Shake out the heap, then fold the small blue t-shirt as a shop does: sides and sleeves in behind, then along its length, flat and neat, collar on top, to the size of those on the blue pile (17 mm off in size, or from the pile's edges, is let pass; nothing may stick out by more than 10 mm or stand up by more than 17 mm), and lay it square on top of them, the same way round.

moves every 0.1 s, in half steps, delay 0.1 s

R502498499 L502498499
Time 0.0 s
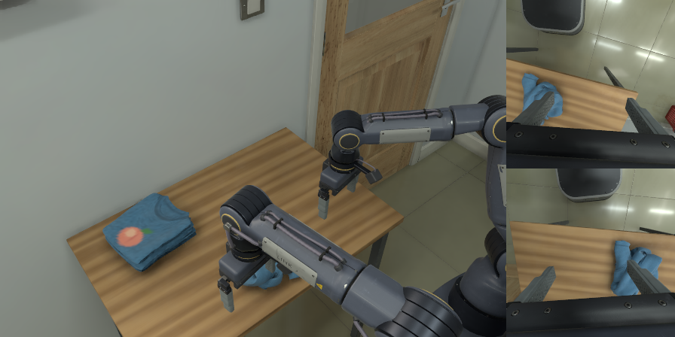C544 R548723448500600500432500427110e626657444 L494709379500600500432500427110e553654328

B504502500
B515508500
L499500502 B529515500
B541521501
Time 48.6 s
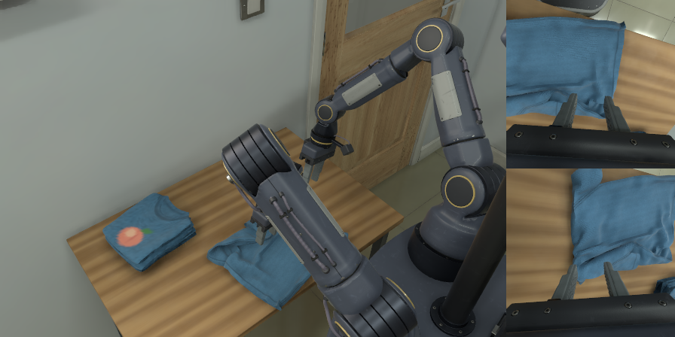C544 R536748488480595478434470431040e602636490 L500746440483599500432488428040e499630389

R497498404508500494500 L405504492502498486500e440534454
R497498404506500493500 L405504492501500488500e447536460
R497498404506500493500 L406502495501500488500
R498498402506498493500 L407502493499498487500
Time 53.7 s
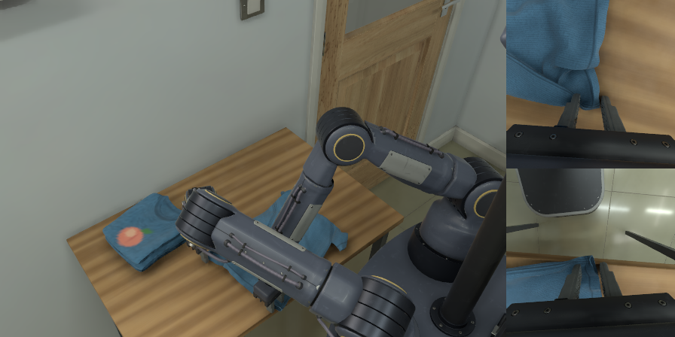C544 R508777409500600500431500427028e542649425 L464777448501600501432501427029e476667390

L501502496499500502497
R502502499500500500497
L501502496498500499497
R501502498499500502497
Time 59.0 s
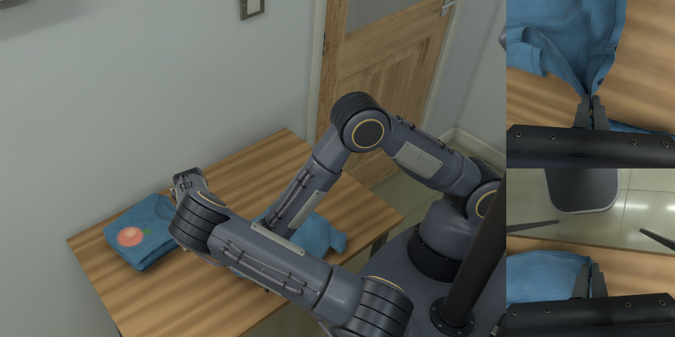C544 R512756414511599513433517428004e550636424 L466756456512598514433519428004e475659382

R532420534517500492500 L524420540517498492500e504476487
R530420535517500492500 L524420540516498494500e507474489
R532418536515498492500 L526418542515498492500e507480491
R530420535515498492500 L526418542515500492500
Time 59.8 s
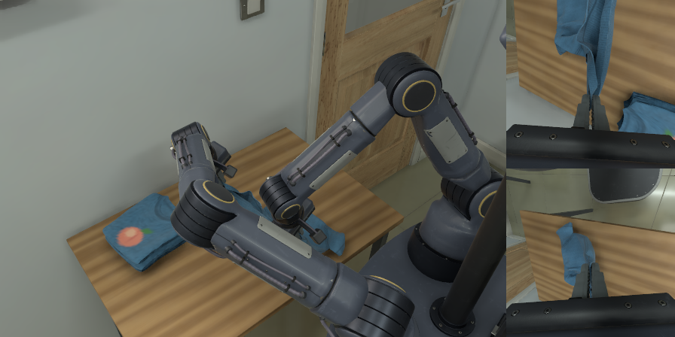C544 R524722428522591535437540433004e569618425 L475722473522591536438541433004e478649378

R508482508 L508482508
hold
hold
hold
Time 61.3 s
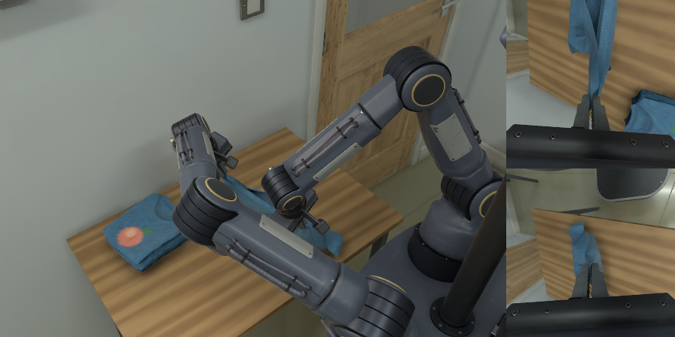C544 R524720429522591536437541434004e570618425 L476720474523590537438542434004e478649379

R525432523506496502500 L527430524506496502500
R533414530505496504500 L533412530505496504500
R533416530508498502500 L531416529505498504500e522474510
R531416531508498502500 L529416531508498502500e520478510
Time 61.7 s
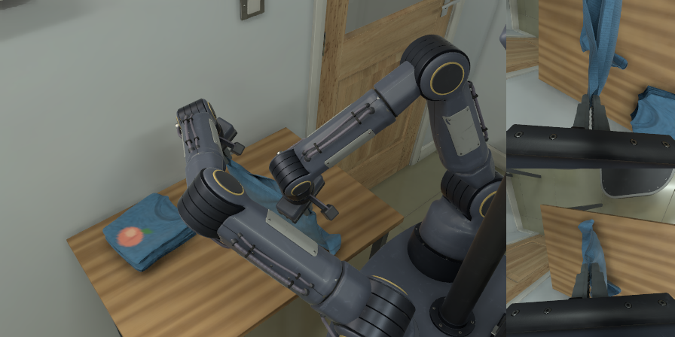C544 R528709433520590538438542434004e579612428 L480709478521590539438543434004e482643379

R529416531506498502500 L529416529506496502500e523476513
R531416531506498502500 L531414529505496504500e527474516
R531414529508498502500 L533414530505498504500e530476519
R529416529508496502500 L532416527507498504500e528480520
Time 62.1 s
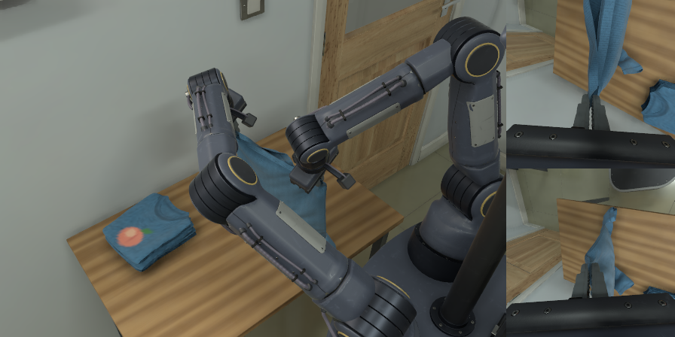C544 R534691440518589543438544434004e593607432 L485691485518588544439545434004e487638382

R527418528508496502500 L530416527507496504500
R529418529505498504500 L530416527508496502500
R529416529505498504500 L530418527506498502500
R529416529506498502500 L529418529505498504500
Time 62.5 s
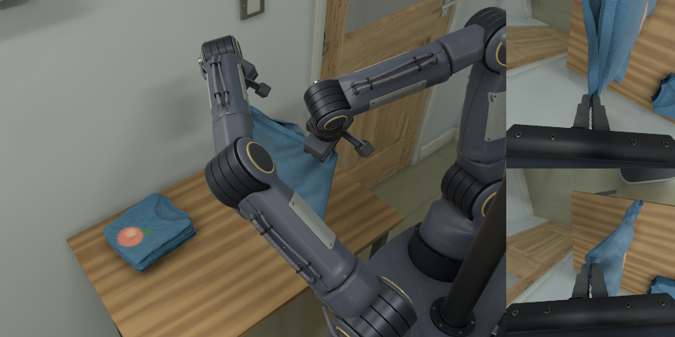C544 R540672447514587547439545435004e609605437 L492671491515586548439547435004e496632387

R526424526508498502500 L528424526505496504500
R519452515 L520450516
R512478508 L511478507
R521472522 L521474522
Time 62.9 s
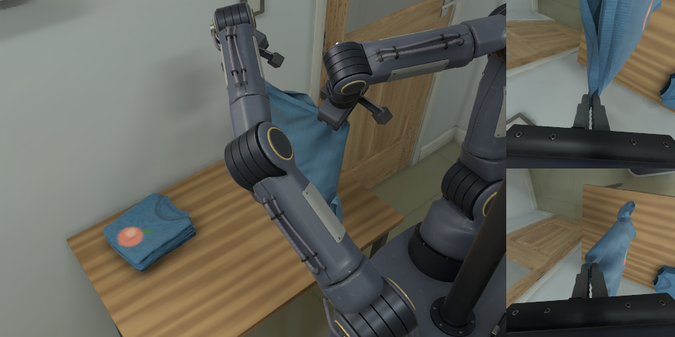C544 R545659451512586550439546436004e615605439 L497659496512585551440547436004e501631392

R540454542 L540452542
R549450549 L551448549
R533468530 L533470530
R502496499 L502496501
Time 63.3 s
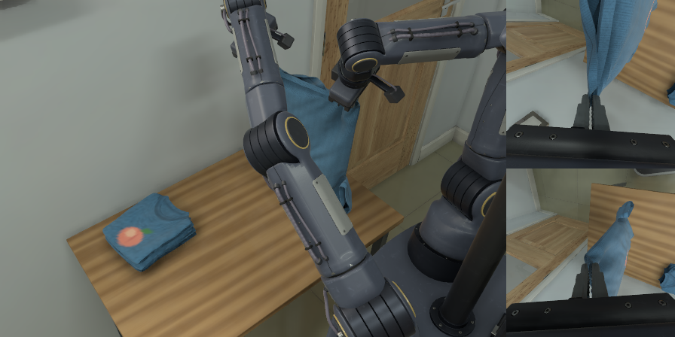C544 R552651460512586550439546435004e623605442 L505650504513585551440547436004e512634406

R468524464 L468522466
R449546443 L447542442
R445552435 L444552433
R445554435500498500500 L445554435e439494419
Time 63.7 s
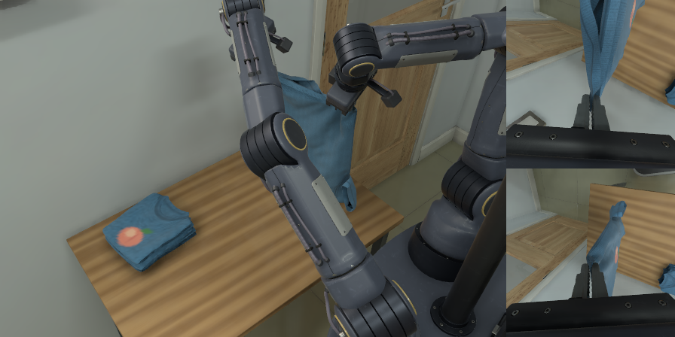C544 R546657453513585551439547436004e613605438 L497656497512585551440547436004e501630392

R450550441 L452550441
R468532464 L469532460
R494508490 L495506488
R527478524 L527476524
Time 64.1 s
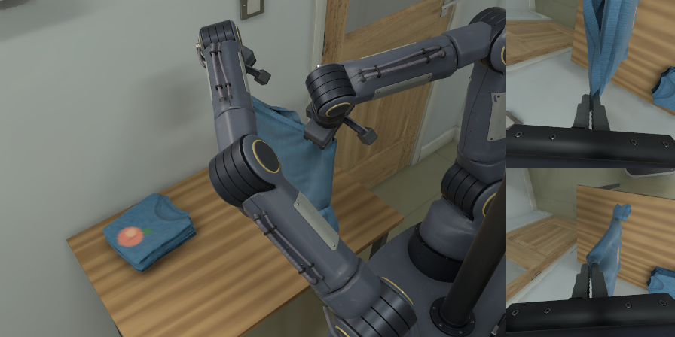C544 R537665443513585551440547436004e605605434 L489665488512585551440548436004e495630382

R549456549 L549456549
R558446560 L558446560
R560442562 L560444562
R557446557 L554446559
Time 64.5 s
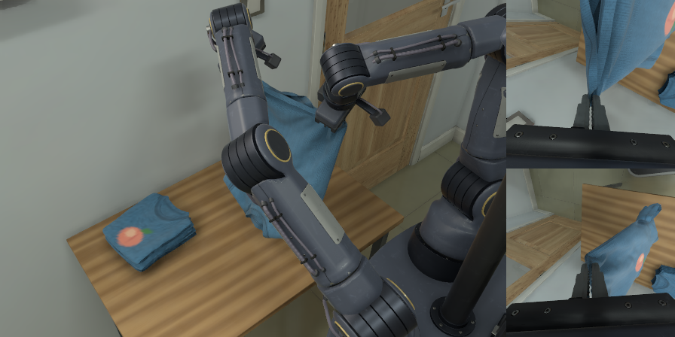C544 R545658451512586550440546435004e614605439 L497658496513585551440547436004e501631392

R539462538 L539462540
L517484513
R483514479 L481514478502500501500
R456538450 L456536450
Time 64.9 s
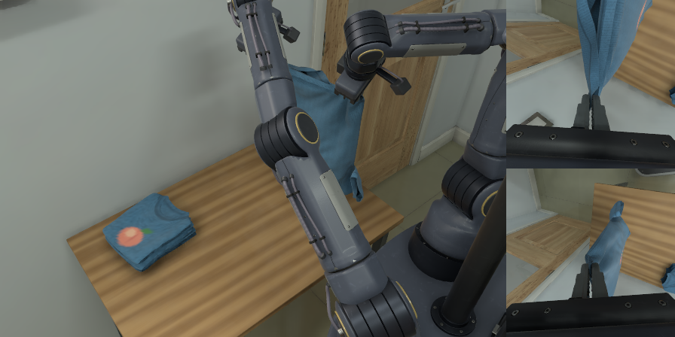C544 R553650460512586550440546435004e623605442 L505650505512585550440547435004e512634406

R443552435 L443550437
R443554435 L443552435
R447554438 L447554436
R463538454 L463538453
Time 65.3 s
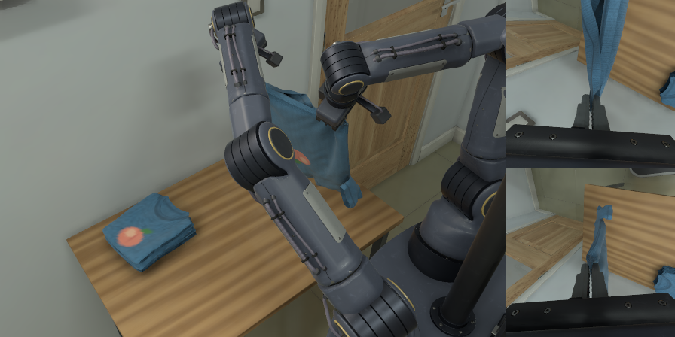C544 R541661447513585551440547436004e607605436 L493661492512585551440547436004e497630385

R483518479 L484516477
R520486518 L522484518
R557456557 L556458559
R581440582 L581442584
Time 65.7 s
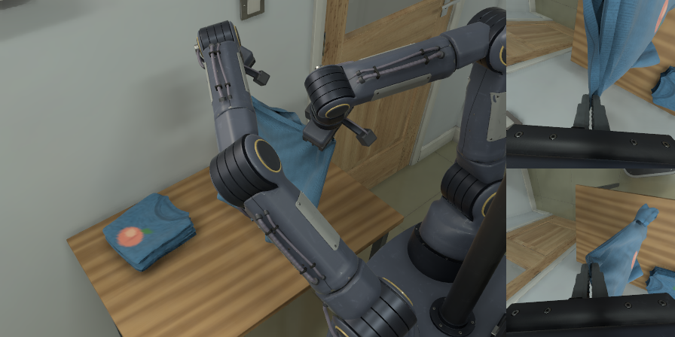C544 R539663446512585551440547435004e611605437 L491663490513585551440547436004e499630388

R578444579 L578442579
R546468544 L544466543
hold
hold
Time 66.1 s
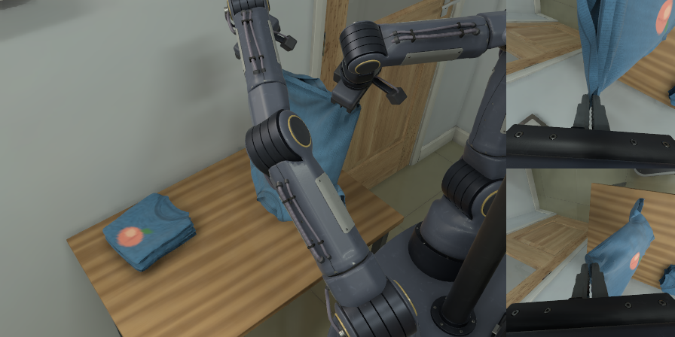C544 R552654459511586550439546435004e622605442 L504654504512585551439547436004e509633402

R497498495
hold
hold
hold
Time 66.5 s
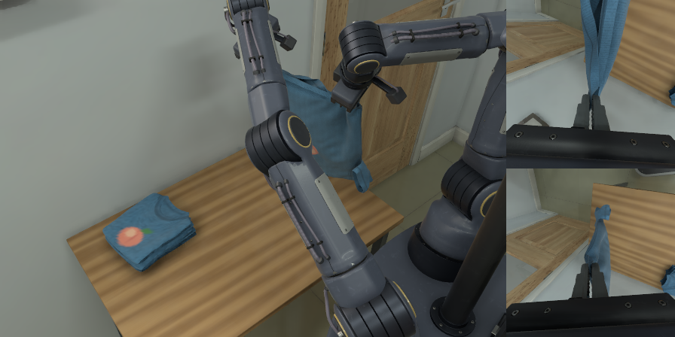C544 R552654459512586550440547435004e622605442 L504654504512585551440547436004e509633402

hold
hold
hold
R501498496 L501498496
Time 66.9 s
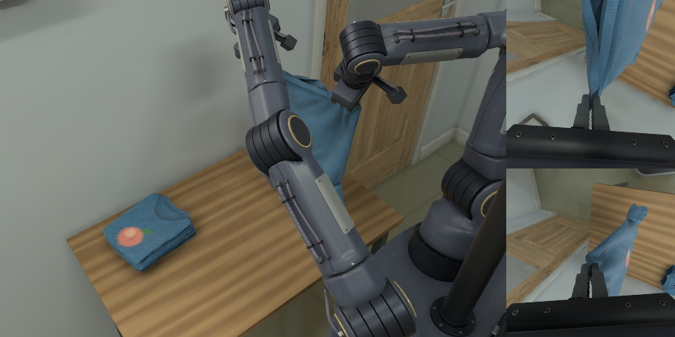C544 R552654459512586550440547435004e622605442 L504654504512585551440547436004e509633402

hold
R499498496
R501498496
hold
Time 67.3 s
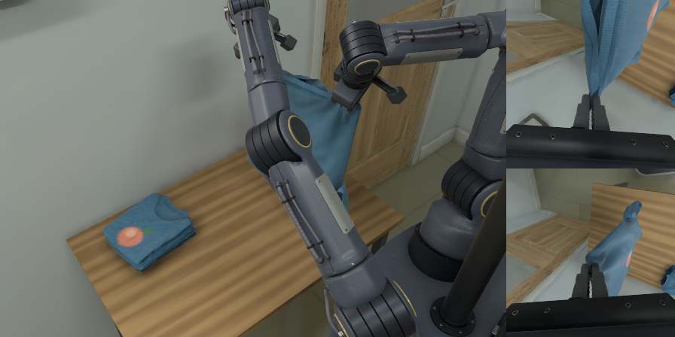C544 R551654459512586550440547435004e622605442 L503654503512585551440547436004e509633402

hold
hold
R501498498
hold
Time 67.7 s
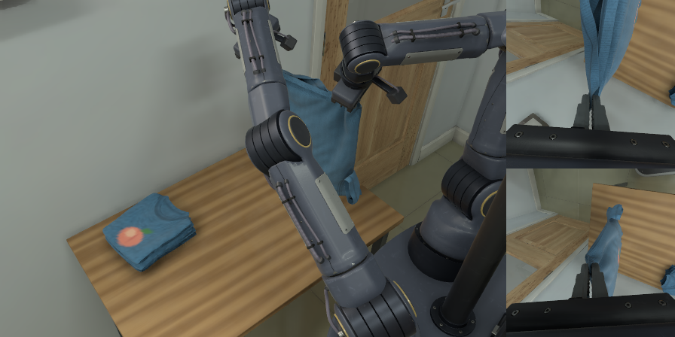C544 R551654459512586550440547435004e622605442 L503654503512585551440547436004e509633402

hold
hold
hold
hold
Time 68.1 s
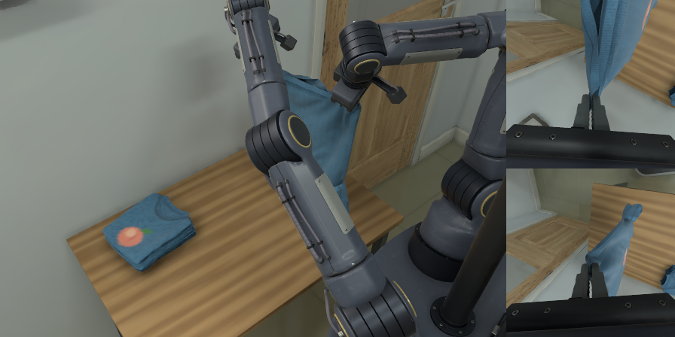C544 R551654459512586550440547435004e622605442 L503654503512585551440547436004e509633402

hold
hold
hold
hold
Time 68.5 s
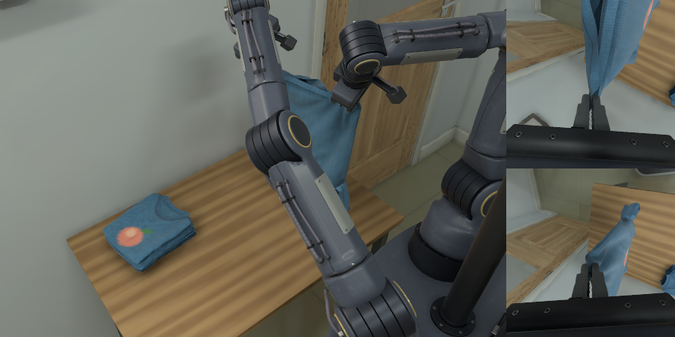C544 R551654459512586550440547435004e622605442 L503654503512585551440547436004e509633402

hold
hold
hold
hold
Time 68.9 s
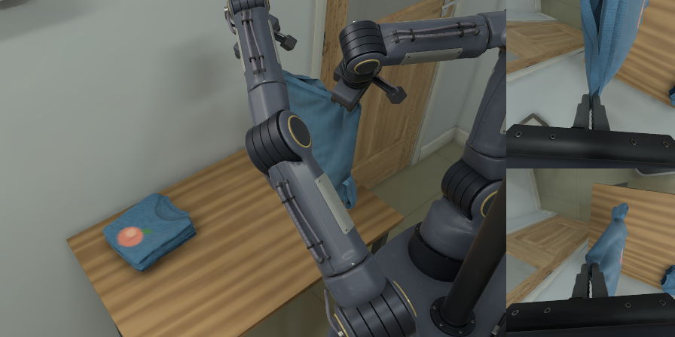C544 R551654459512586550440547435004e622605442 L503654503512585551440547436004e509633402

hold
R520508518505500497500 L520508518505498497500
R539516540507498496500 L539516540509498496500
R550520551510498494500 L550522551512498495500
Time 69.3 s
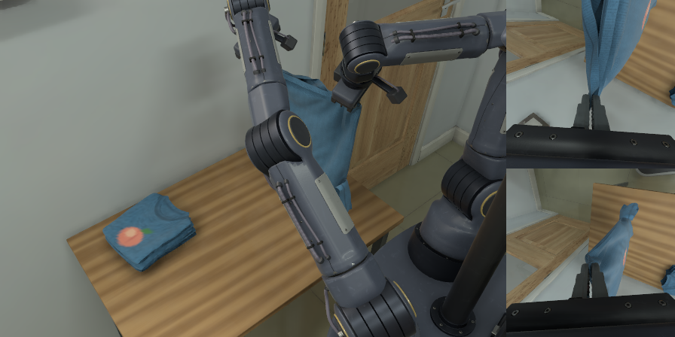C544 R554655461513584552440549436004e625606443 L506655506513584553441549436004e510633403

R550520551510500494500 L550518551512498495500
R547520548512498495500 L547520548512496495500
R545520548510498492500 L547518548514496495500
R547520548510498492500 L547520548514498495500
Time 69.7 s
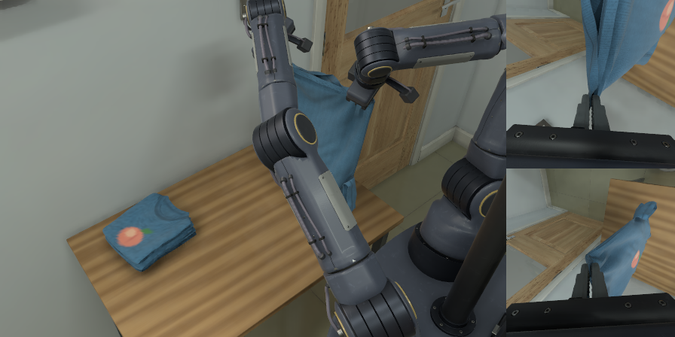C544 R564660472515580558443555439004e633608446 L516660517514579559444556439004e513636408

R547520548510498492500 L547520548512498495500
R545518548512498495500 L545518548512498495500
R544520543510500494500 L542518545512498495500
R530526527 L529526529
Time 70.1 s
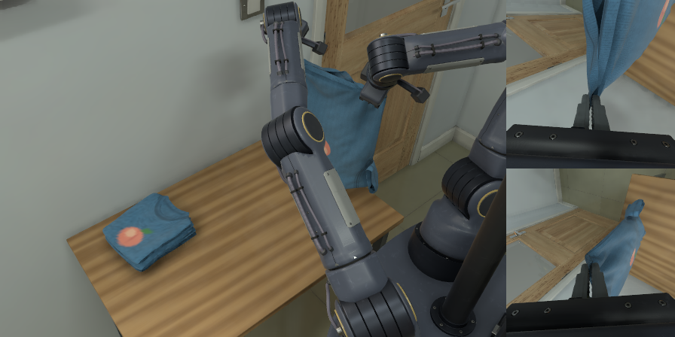C544 R573664483518575564447562443004e641610447 L526664528516574566446563443004e517640413

R513534512502500499500 L513534512
R505536504 L503536503
R504538501 L504536501
R506538502 L506536502
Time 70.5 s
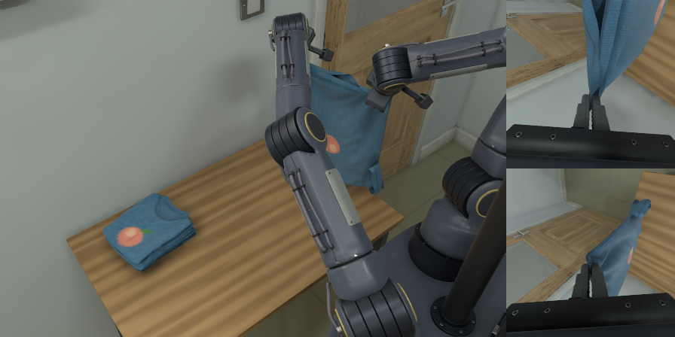C544 R577672487519573565447564444004e641610446 L528672531517572567447564444004e516642414

R504536499 L504538499
R498538491 L496540493
R488540484499502498500 L490540485499502498500
R483542479497504497500 L483540479
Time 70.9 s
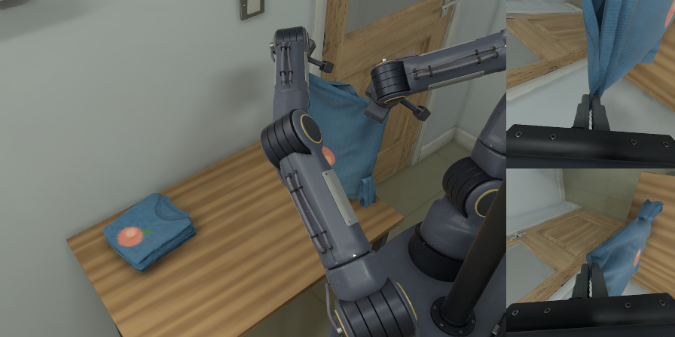C544 R577679487519573565447564444004e639609446 L529679532517572567447564444004e515642414

R483542479497504497500 L483542479499504496500e464512488
R485542479499502498500 L483540479499504496500e466514489
R483542479499502498500 L484542477497504497500e468516489
R475544470497502497500e433490486 L477542471497502497500
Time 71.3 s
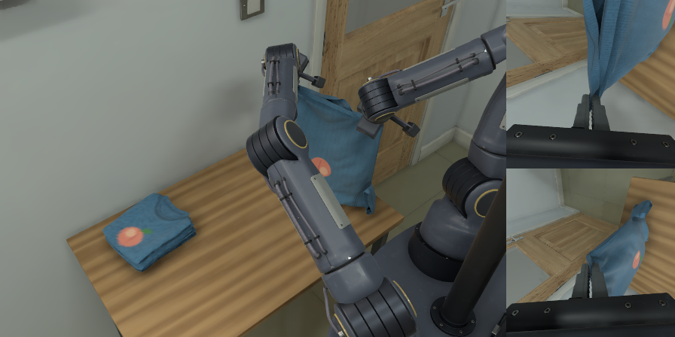C544 R573689483523574563448564444004e626607445 L525689527520573566448565445004e506645410

R467544460497502497500 L469544462497504497500
R463546454499502498500 L462546456
R462548456499502498500 L462546456499504498500
R464548459498502499500 L464548457497504495500
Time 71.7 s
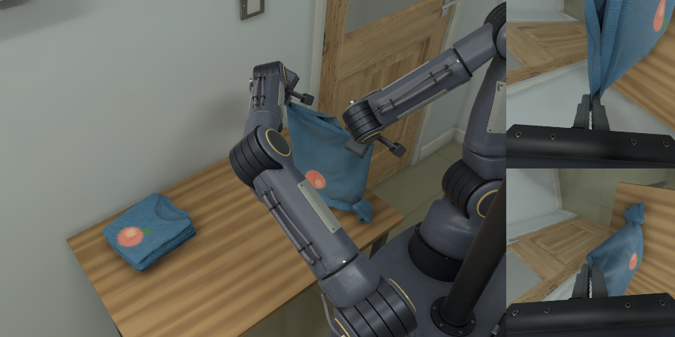C544 R567698476525574562448564444004e614605442 L519698521523574564447564444004e500646406

R464548459496504499500 L464548457497504495500
R464548457 L464546457497504497500
R466544459498502499500 L465542461
R480526474 L478526473499502498500
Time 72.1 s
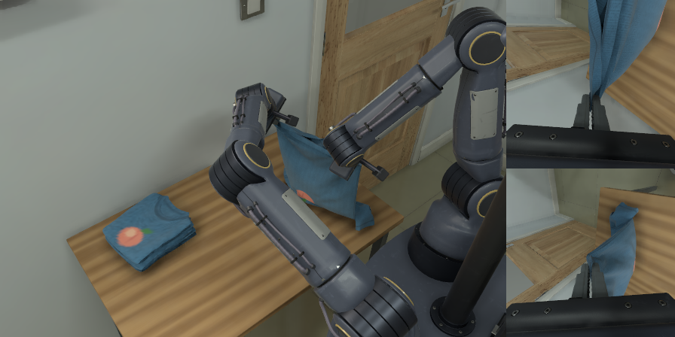C544 R558710467528575560447564444004e593608437 L510709512527574561448565444004e490649399

R494508490498500499500
R502500499 L504500499
hold
hold
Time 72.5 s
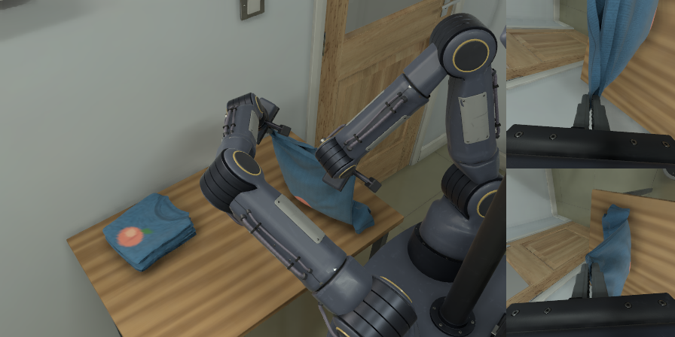C544 R556712465528576559447564444004e591608436 L509712510528574561448565445004e488650398

hold
L501498498
hold
hold
R486518482501502498500 L486518482
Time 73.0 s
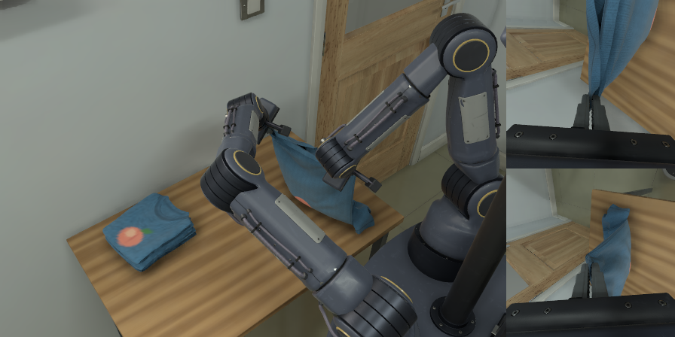C544 R556712465528576559447564444004e591608437 L508712510528574561448565444004e488650398

R470538465499502498500 L472538465498502499500
R460548456499502498500 L460548456497504497500
R462548458498502499500 L464546459497504495500
R466548459496502499500 L466546459497504497500
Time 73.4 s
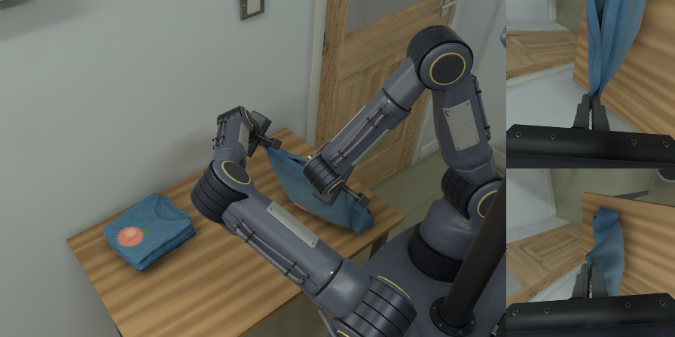C544 R549721457531575558448564444004e577614432 L501721502530575559448565444004e482655392

R466546459497502497500 L466548459497504497500e467538470
R466546459499504498500 L466548457e467540470
R464548459499504498500 L464548459497502497500
R466546459 L466544459497504497500
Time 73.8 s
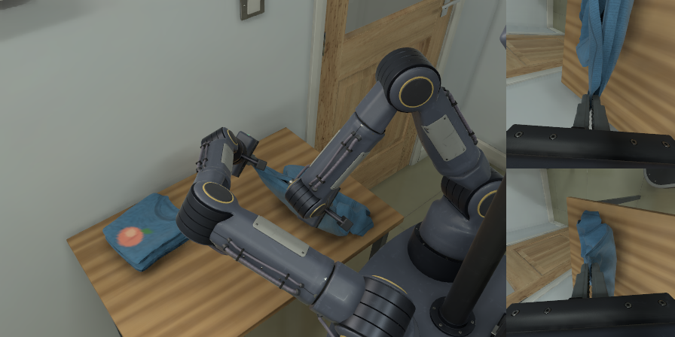C544 R541731449534576556448565444004e564622426 L493732493533576557448564444004e476662386

R467546460496502499500 L466544459
R466546459496502499500 L466546459499502498500
R465546461496502499500 L465546461499502498500
R465546461498502499500 L465546461499502498500
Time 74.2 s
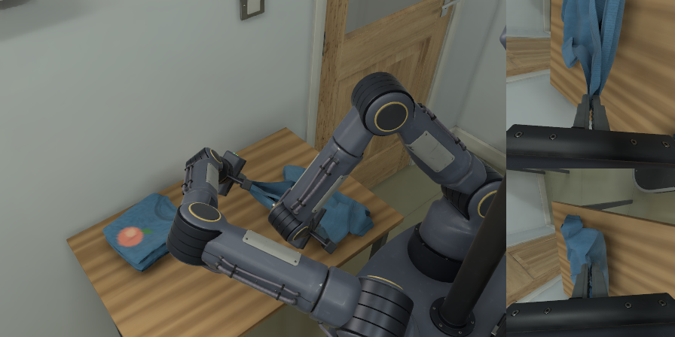C544 R533741440536576554448564444004e554631422 L486741485536576555448565444004e471669380

R466546459498502499500 L466546459497502497500
R466546459499502498500 L466546459496502499500
R467544460497502497500 L466544459498504499500
R467546462496502499500 L466544459499504498500
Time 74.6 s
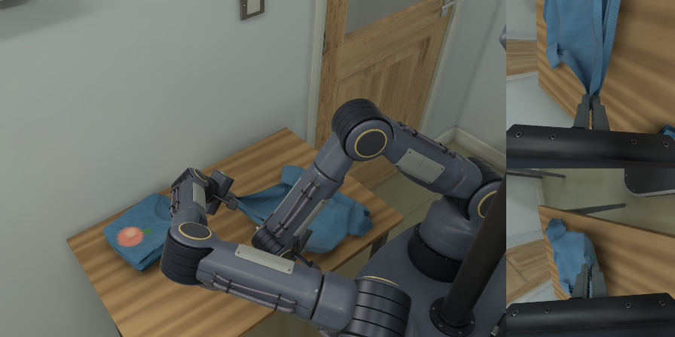C544 R526751432538576552448564444004e546642417 L478751477538576553448564444004e468676375

R467544462498502499500 L467544462499502498500
R465546461498502499500 L465546461496502499500
R466546459499502498500 L466546459496502499500
R465546461499504498500 L466544459499502498500e492546477
